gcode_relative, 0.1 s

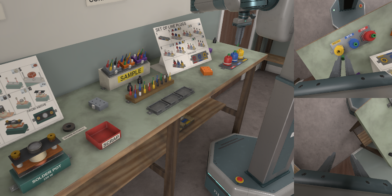R 591 -602 198, 0 0 -100, 48 88 0, 62. L 433 -145 120, 1 1 -100, 0 100 1, 14. Base. Camera -701 1177 651, 75 -41 -52, -47 -88 0

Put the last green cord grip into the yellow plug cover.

T2 G91 G1 X-2.6 Y-2.3 Z0.3 A0.0 B0.0 C0.0 S9.7
